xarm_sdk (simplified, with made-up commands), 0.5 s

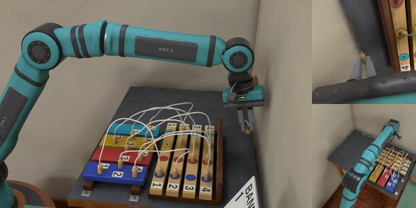R 770 -582 103, 16 -15 -98, -67 71 -22, 13. Base. Camera 45 -1278 642, 46 78 -43, 86 -51 0
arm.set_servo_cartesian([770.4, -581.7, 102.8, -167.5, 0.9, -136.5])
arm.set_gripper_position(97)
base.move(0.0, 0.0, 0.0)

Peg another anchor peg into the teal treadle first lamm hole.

arm.set_servo_cartesian([742.7, -510.2, 129.9, -169.8, 10.1, -158.0])
arm.set_gripper_position(3)
base.move(-0.1, 0.0, 0.0)
